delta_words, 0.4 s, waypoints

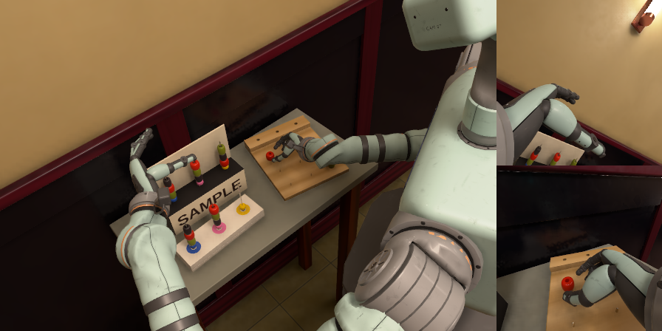R -29 923 916, -75 66 10, 13 0 99, 23, tips 13 15 104, 13 64 105, 6 37 62. L -210 560 595, 54 4 84, 82 19 -54, 81, tips 13 10 103, 18 -89 104, 3 -89 105. Camera 962, -9 72 69, 99 12 0

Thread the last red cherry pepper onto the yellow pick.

R left 15 down 12 away 3 open 1t500500500i500501500m500500500 L right 0
